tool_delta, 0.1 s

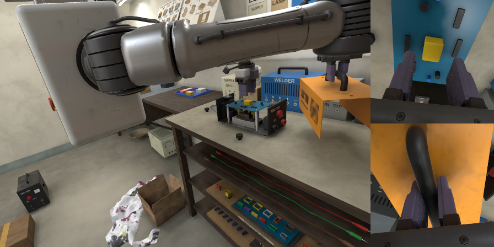R 440 163 610, 0 100 0, -95 0 30, 15. L 240 234 856, 0 100 0, 80 0 60, 42. Base. Camera 395, -6 37 93, 99 16 0

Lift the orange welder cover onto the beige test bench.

R500500531500500500485 L499500500500500500500 B500500500
